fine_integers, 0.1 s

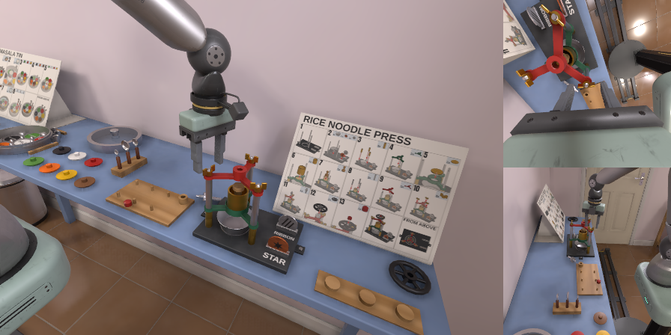R 370 -257 206, 0 0 -100, -96 28 0, 50. Base. Camera -41 -518 490, 80 31 -51, 41 -91 9
36983,-25655,20639,-18809,25115,11,4981,0,0,0

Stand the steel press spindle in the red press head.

37128,-25622,22839,-18968,25099,-31,4681,0,1,0
